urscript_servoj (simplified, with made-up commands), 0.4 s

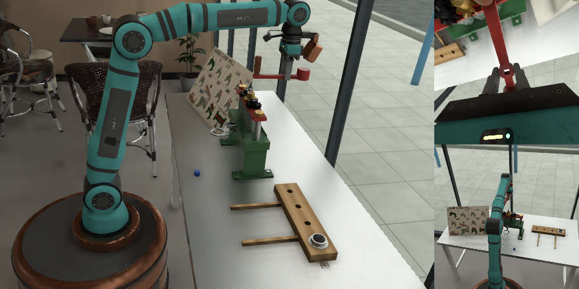R joints -5 9 78 0 93 9, 748 65 326, 0 0 -100, 6 100 0, 31. Base. Camera 255 -1240 810, 16 85 -50, 99 -16 5
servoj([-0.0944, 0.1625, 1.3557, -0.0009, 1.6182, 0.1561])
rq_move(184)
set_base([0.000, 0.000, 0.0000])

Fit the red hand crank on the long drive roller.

servoj([-0.0835, 0.1175, 1.3533, -0.0006, 1.6660, -0.2006])
rq_move(209)
